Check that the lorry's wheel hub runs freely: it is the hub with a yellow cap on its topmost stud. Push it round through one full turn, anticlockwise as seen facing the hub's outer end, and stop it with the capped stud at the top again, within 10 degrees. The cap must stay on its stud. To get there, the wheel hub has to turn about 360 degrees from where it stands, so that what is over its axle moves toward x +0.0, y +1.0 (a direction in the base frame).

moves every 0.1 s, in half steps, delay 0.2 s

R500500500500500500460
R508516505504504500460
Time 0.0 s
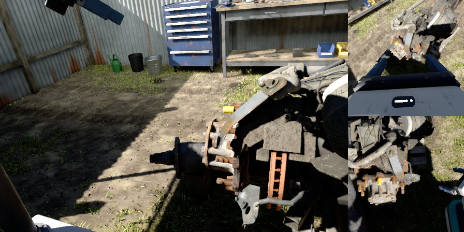C527 R468511391571562534542502409110e420476278

R517544513508508499460
R526570522514510497460
R530586526516512497460
R530592526518514499460
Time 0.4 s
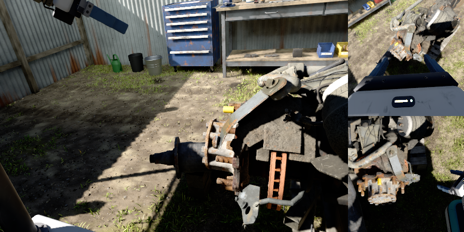C527 R470517393573560534538506408095e420476280

R532596527518514501460
R532596525518512501460
R530596524516512501460
R530596526516512503460
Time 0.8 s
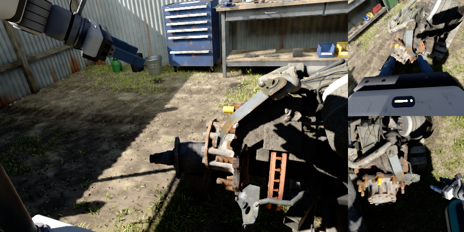C527 R477538399576555534529518406059e421475289

R532596529516514503460
R532596527516516503463
R530596526516514505500
R530594524516514505500
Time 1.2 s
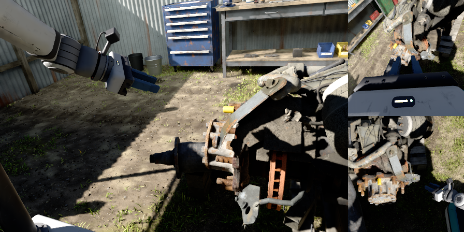C527 R484559404578553533519530406023e423476306

R532596523514516503500
R530598524514516503500
R530598522516516503500
R528596522518516503500
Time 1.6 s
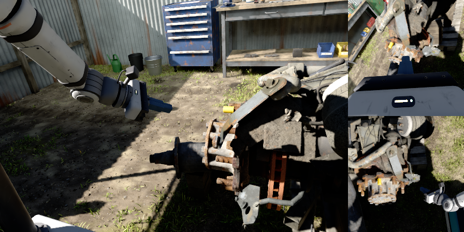C527 R491580410580552529507540409000e428481327

R528596522518516505500
R528596522516514505500
R530598522518514503500
R530598522518512503500
